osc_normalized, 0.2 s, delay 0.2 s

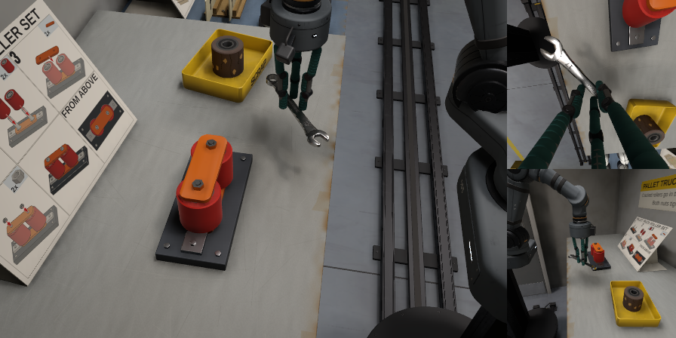R 459 -185 118, 0 0 -100, 83 56 0, 27. Base. Camera 408 599 757, 11 -67 -73, -99 -17 1

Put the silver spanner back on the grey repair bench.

[0.003, -0.143, -0.083, -0.012, -0.002, 0.666, 0.79, 0.000, 0.000, 0.000]
